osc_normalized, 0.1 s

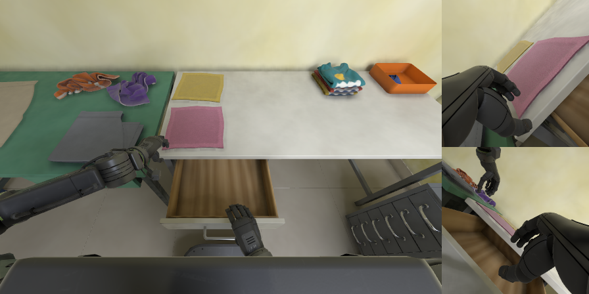R 234 -33 811, 59 24 -77, 72 29 64, 39, tips 13 14 105, 18 65 105, 4 66 105, -11 65 102, -23 67 92. L 448 203 846, 30 -7 -95, -93 20 -31, 39, tips 13 -13 104, 18 -64 105, 3 -65 105, -11 -66 102, -23 -67 92. Base. Head 0 54. Camera 123 1 1331, 58 0 -81, 0 -100 0

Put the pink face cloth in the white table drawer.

[0.107, -0.002, 0.029, 0.000, 0.000, 0.000, 0.03, 0.000, 0.000, 0.000, 0.000, 0.000, 0.000, 0.000, 0.000, 0.000, 0.000, 0.000, 0.000, 0.000, 0.000, 0.000, 0.026, 0.001, 0.002, 0.000, 0.007, 0.007, 0.03, 0.000, 0.000, 0.000, 0.000, 0.000, 0.000, 0.000, 0.000, 0.000, 0.000, 0.000, 0.000, 0.000, 0.000, 0.000, 0.000, 0.000, 0.000, 0.000, 0.000]
